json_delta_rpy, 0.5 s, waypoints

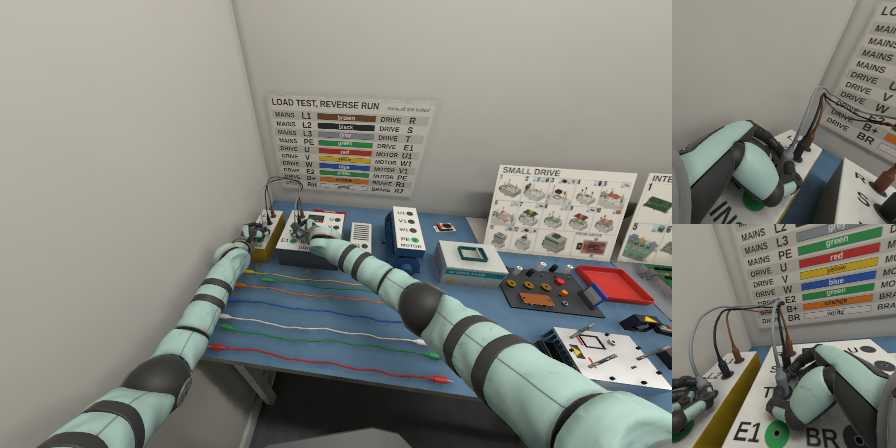R 693 55 87, 36 73 -58, 90 -44 0, 1, tips 17 30 89, 16 49 92, 6 38 53. L 723 152 83, 62 -68 -40, -75 -67 -1, 0, tips 18 -30 89, 16 -48 91, 5 -38 53. Base. Head -7 36. Camera 125 -11 604, 75 -10 -66, -12 -99 1

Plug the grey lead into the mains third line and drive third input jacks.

{"right": {"position": {"x": 0.7, "y": -1.4, "z": -0.1}, "rotation": {"roll": -0.2, "pitch": 0.7, "yaw": -0.3}, "grip": 0.04, "thumb": {"thumb_x": -0.7, "thumb_y": -2.1, "thumb_z": -0.3}, "index": {"index_x": 0.0, "index_y": 1.1, "index_z": 0.1}, "middle": {"middle_x": 0.0, "middle_y": 0.0, "middle_z": 0.1}}, "left": {"position": {"x": 0.7, "y": 1.6, "z": -1.5}, "rotation": {"roll": 0.1, "pitch": 0.9, "yaw": 0.0}, "grip": 0.02, "thumb": {"thumb_x": -0.4, "thumb_y": 1.1, "thumb_z": -0.2}, "index": {"index_x": 0.0, "index_y": -1.0, "index_z": 0.0}, "middle": {"middle_x": 0.0, "middle_y": 0.0, "middle_z": 0.1}}}
